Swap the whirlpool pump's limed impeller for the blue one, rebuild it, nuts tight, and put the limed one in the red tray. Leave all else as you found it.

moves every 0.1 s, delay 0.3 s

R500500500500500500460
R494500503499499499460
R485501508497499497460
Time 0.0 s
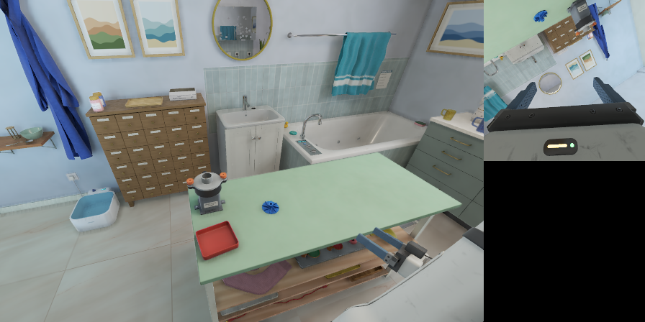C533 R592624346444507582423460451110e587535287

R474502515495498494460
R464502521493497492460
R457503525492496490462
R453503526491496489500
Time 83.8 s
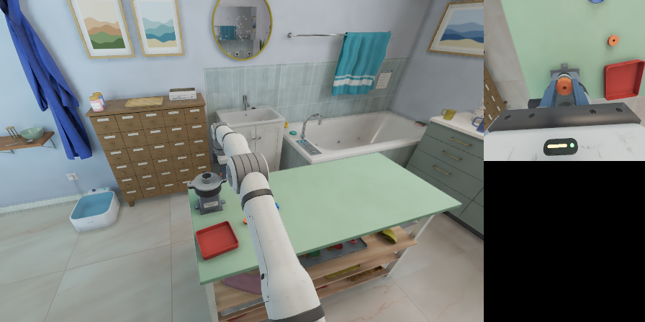C533 R480649446501600500550499413029e505578357

R500499498499445500500
R500499498499444501500
R500499498499444500500
R500499498499445500500
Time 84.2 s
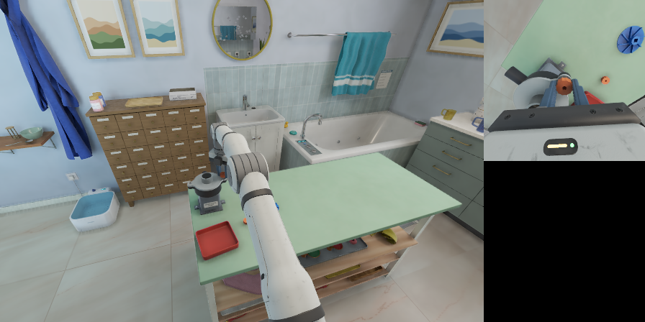C533 R480649446501600500595499468029e504578357

R500499498499445500500
R500499498499444500500
R500500499499444500500
R500500499499445500500
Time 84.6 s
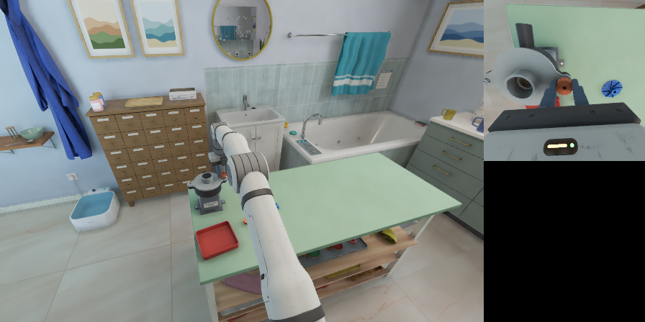C533 R480649446501600500587499549029e505577357

R501500499499445500500
R501499499500445501500
R501499499500445501500
R500499499500445500500
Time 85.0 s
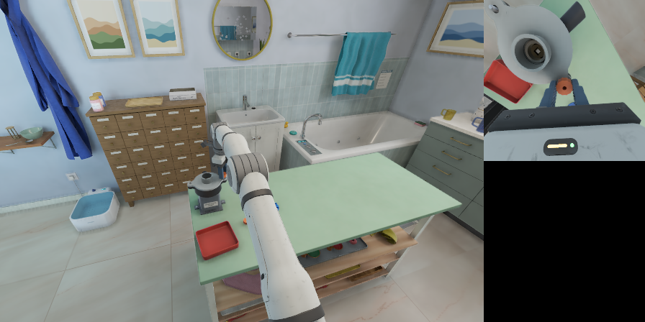C533 R480649446501600499511501599029e505578357

R500498499500444500500
R501497500500444500500
R501497500500445500500
R500498500500445500500
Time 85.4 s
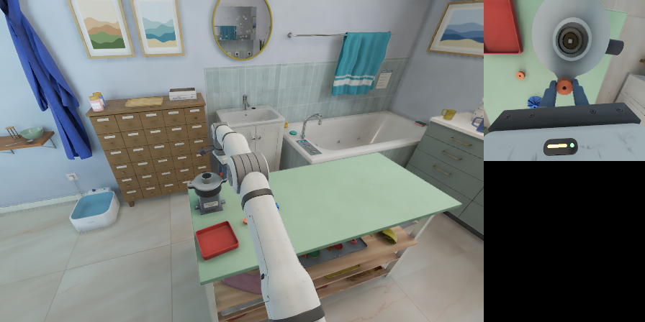C533 R480649446500600499434501575029e505577357

R500498499500449500500
R500499499500468500500
hold
R500500500500498500500
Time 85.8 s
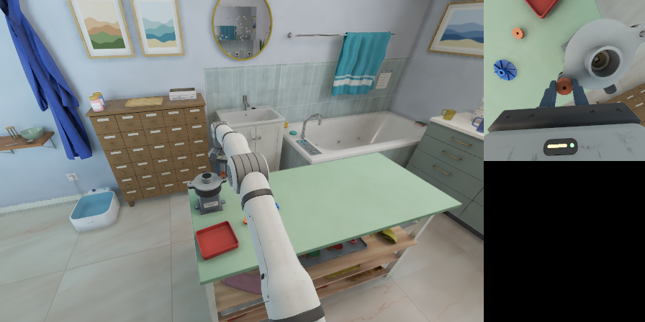C533 R480648446501600499401501512029e505578357

hold
hold
R500494500500501500500
R500488500500503500500
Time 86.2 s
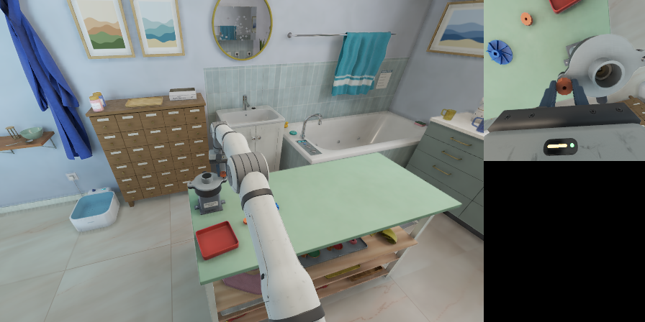C533 R480648446501600499400501493029e505577357

R500482500500506500500
R501479498500510500500
R507481490500514500500
R513487480500516500500
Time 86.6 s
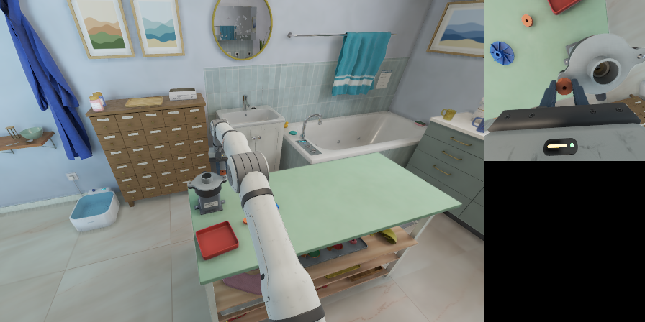C533 R480644446501600499400501498029e505577357

R517494474500517500500
R518501471500518500500
R518507471500518500500
R518509471500518500500
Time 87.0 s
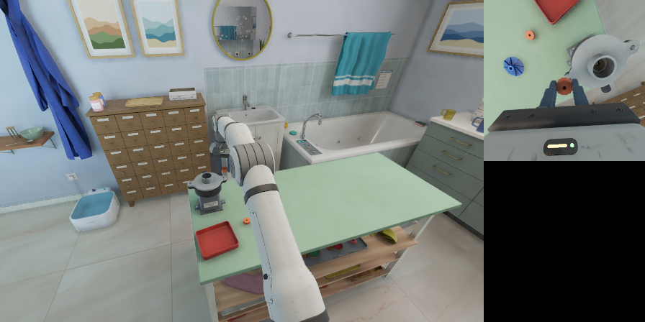C533 R484638440501600499402501518029e507568353

R517513473499518500500
R517517474499518500500
R516521475500518499500
R515523476500518499500
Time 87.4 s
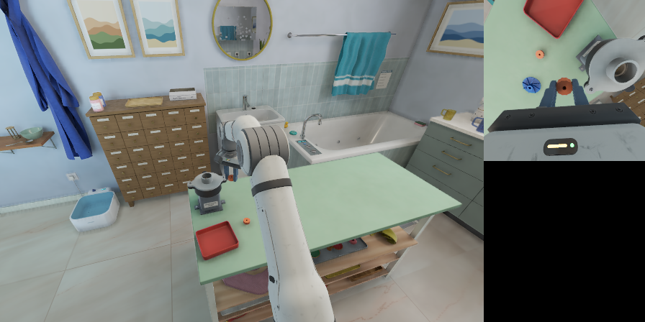C533 R492641428500600500410500544029e512553343

R515524477500518500500
R515525477500518500500
R515524476500517500500
R515525476500517500500
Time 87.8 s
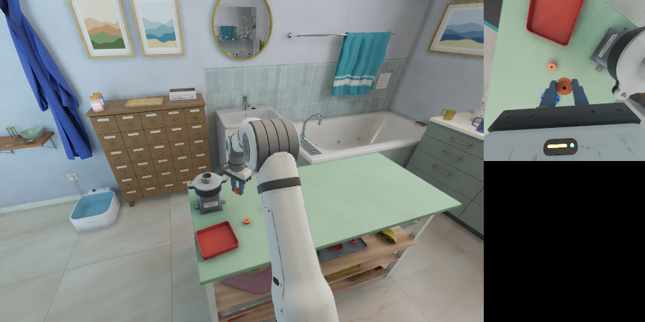C533 R499653416501600499428501569029e516546338

R515525477500518500500
R515525477499518499500
R515524477499518499500
R515525477500518500500
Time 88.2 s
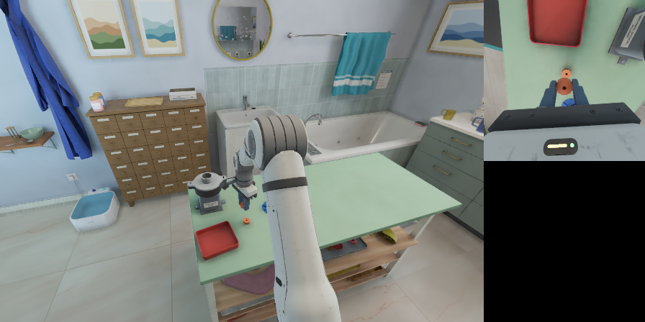C533 R506664405500600499449501586029e518544336

R514526479500518500500
R512527482500518500500
R507529489500516500500
R503529495500515499500
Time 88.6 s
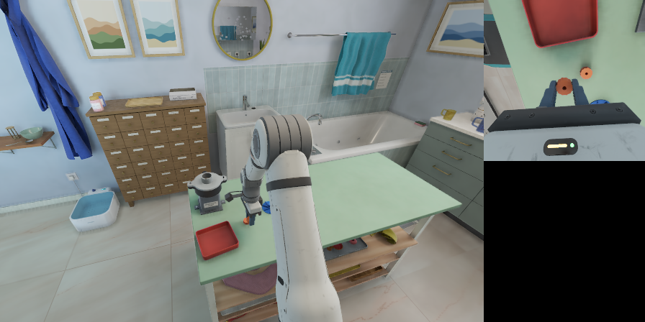C533 R512675396500600499475501597029e520544337

R501524498500512499500
R500517500500508500500
R500512500
R500510500
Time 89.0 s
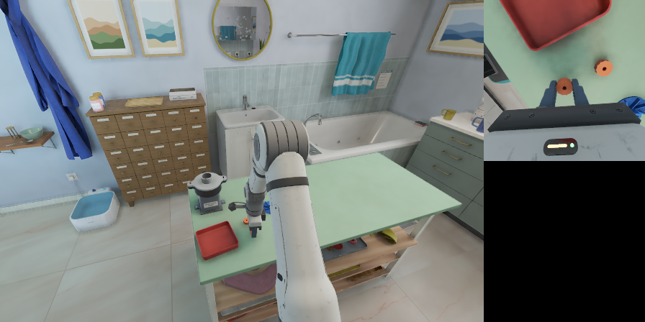C533 R514687392501600499497501600029e520550343

hold
hold
R500503500500500500518
hold
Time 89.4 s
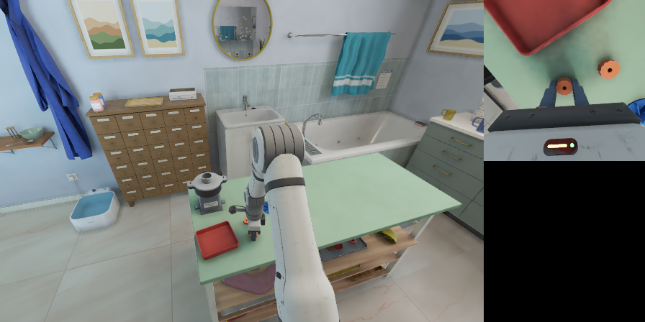C533 R514691393501600499500501600029e520552345

hold
hold
hold
R500499500
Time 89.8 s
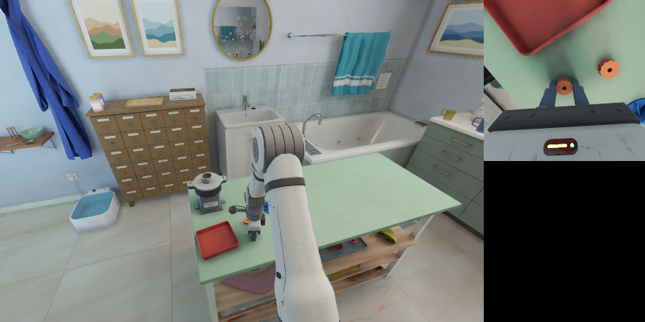C533 R514691393501600499500501600034e520552345

hold
hold
hold
R500490500500501500529
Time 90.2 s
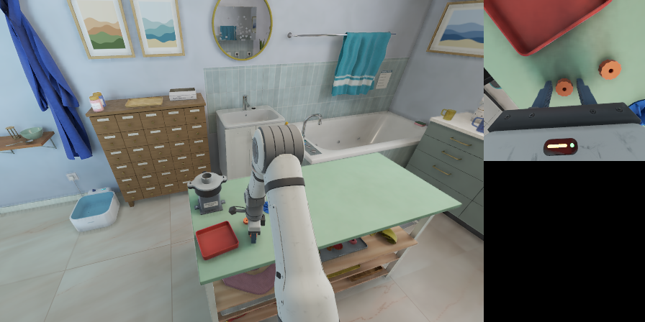C533 R514691393501600499500501600047e520553345

R499480500500502501500
R496471502502506502500
R493466506503512504500
R484467514503515505500
R475471522504516506500
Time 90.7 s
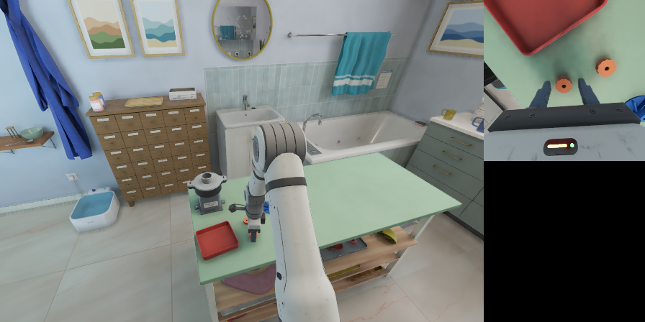C533 R514686393500600499503501600062e521548341

R470474526504517506500
R469474526504517506500
R469474526504516506500
R469474527504516506500
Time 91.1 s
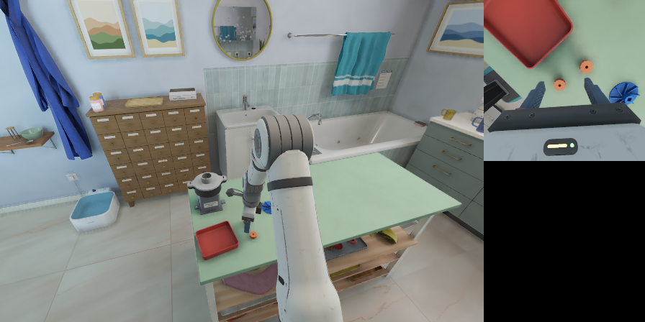C533 R506672400493600506526496597076e519543335

R469474527504517506500
R470474527505517506500
R470474526505516506500
R470474526504516506500
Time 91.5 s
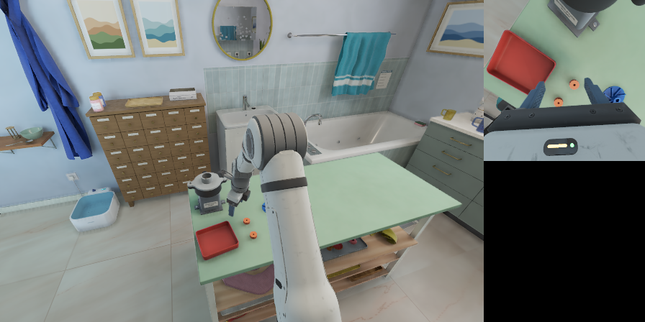C533 R494662410487598513547494588076e516542334

R470474527504517506500
R470474527505517506500
R470473527505517507500
R471474526504516507500
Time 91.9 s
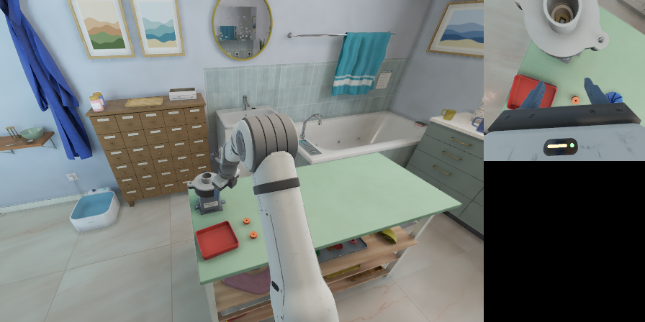C533 R479649423483595525571494571076e510543333

R475482523504515506500
R481491519503513505500
R488501512503510503500
R495507506502507502500
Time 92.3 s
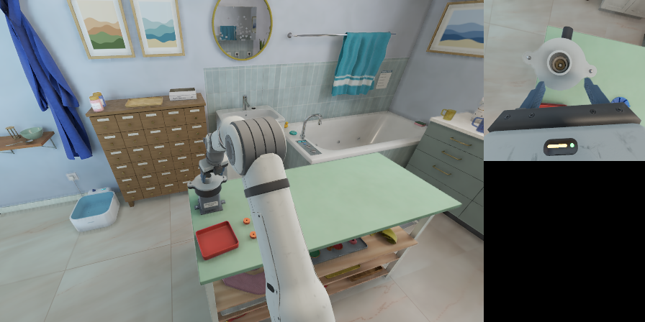C533 R467639434482592534585497553076e506545334

R499507502
hold
hold
hold
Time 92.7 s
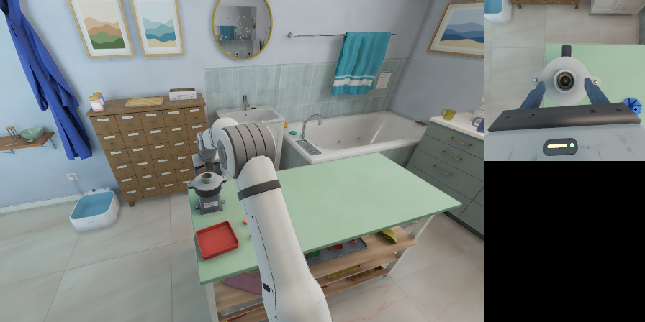C533 R462639439484590540592500538076e503548336

R500499500
hold
Re501502498
hold
Re501505497
R500498500e502507496
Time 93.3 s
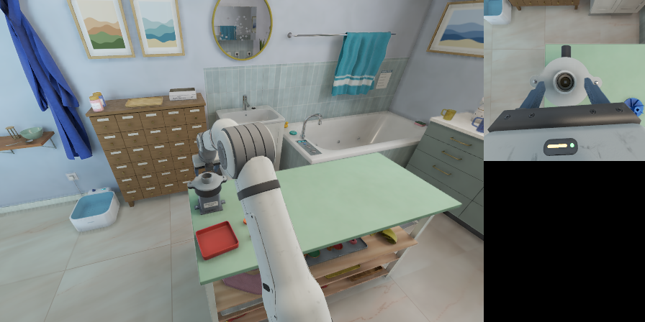C533 R461639440483590540592500538076e503549337

Re502509495
Re502510495
Re502512495
Re502513495
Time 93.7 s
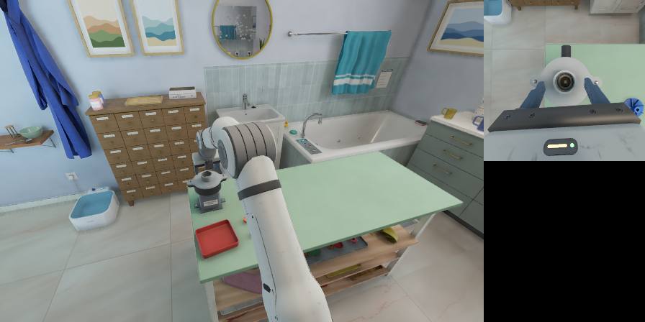C533 R462635440483590541592500538076e504548335

Re502514495
Re502515495
Re502515495
Re502515496
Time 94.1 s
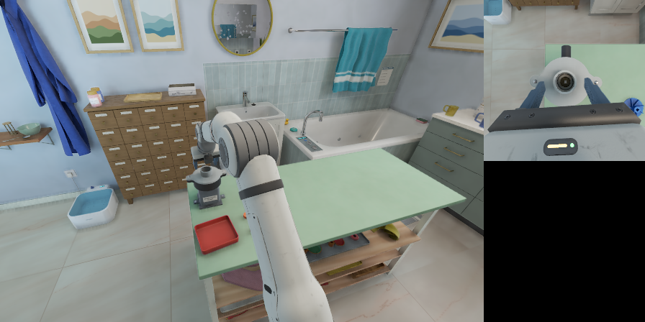C533 R462628440483590541592500538076e504546334

Re502515496
Re502516496
Re502517496
Re501517496
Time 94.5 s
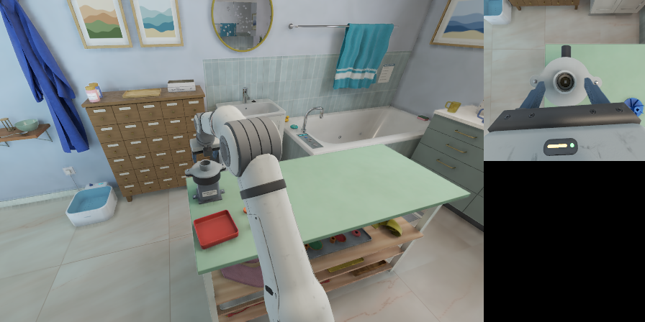C533 R462620440483590540592500538076e505544332

Re501517497
Re501517497
R500500500e501517497
Re501517498
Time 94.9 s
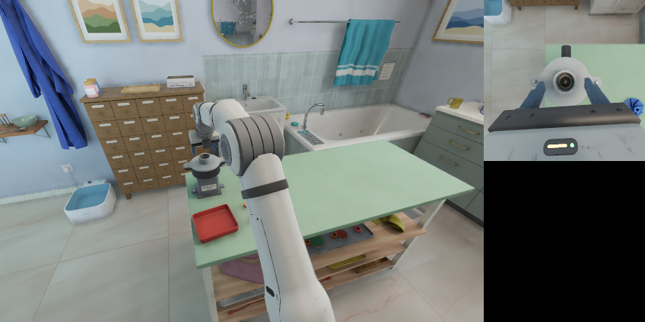C533 R462611440483590540592500538076e506542331

Re501517498
R500500500e501518498
Re501516499
Re500512499
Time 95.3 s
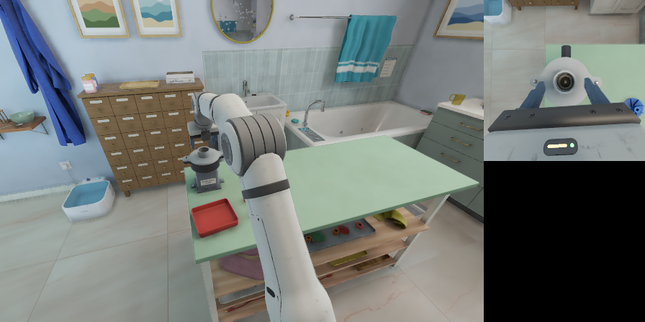C533 R462603440483590540592500538076e506541330

Re500508499
R500501500
Re500504500
hold
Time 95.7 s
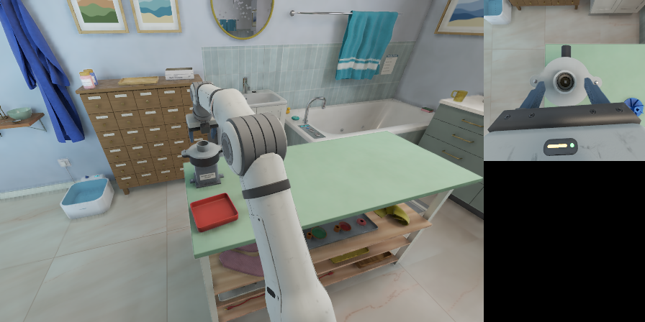C533 R462596440483590541592500538076e506541329

hold
hold
hold
R500507502
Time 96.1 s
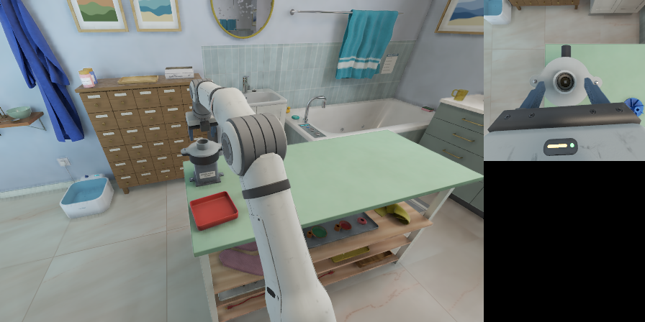C533 R462594440483590540592500538076e506541329

R499514504
R499518504
R499516504
R499513503
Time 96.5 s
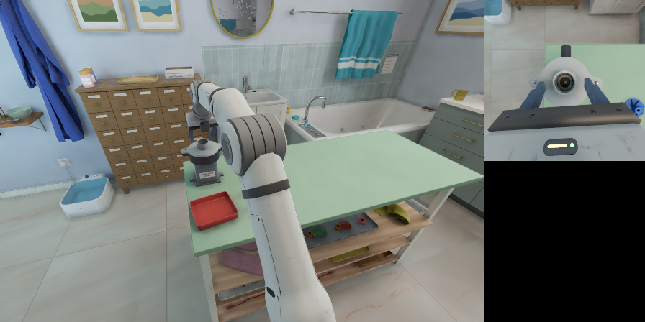C533 R461597441483590540592500538076e506542330

R499511502
R500506501
R500502500
hold
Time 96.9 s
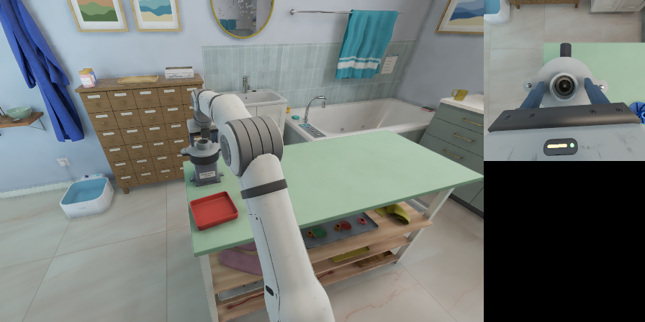C533 R461603442483590540592500538076e505543332

hold
R500499500500500500494
hold
R500500500500500500494
R500500500500500500494
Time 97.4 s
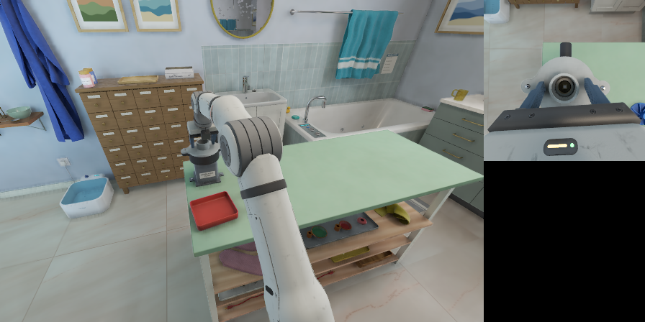C533 R461604442483590540592500538076e505544332

R500500499500500500494
R500500499500500500494
R500499500501500500494
R500500500500500500494
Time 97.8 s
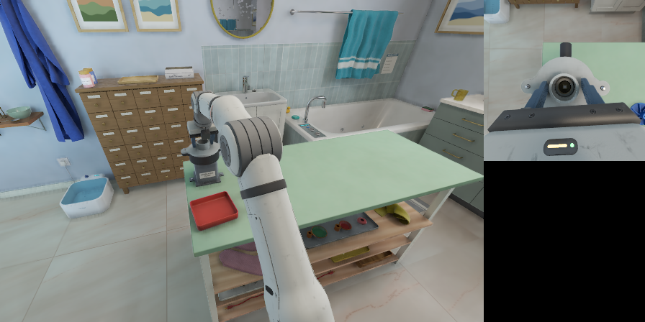C533 R461604442483590540592500538064e505544332

R500500500500500500494
hold
R500499500
R500495500500500500494
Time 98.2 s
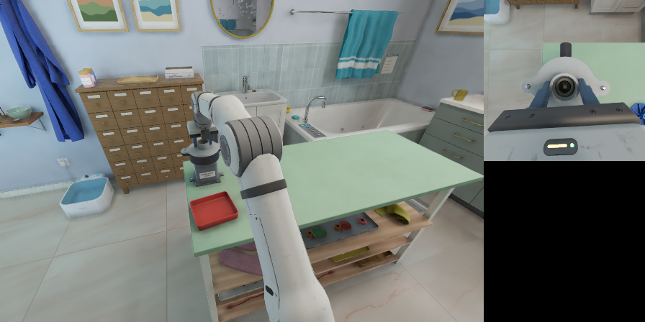C533 R461604442483590541592500538053e505543332

R501489500
R501485499
R501484499500501501500
R507481499500503500500
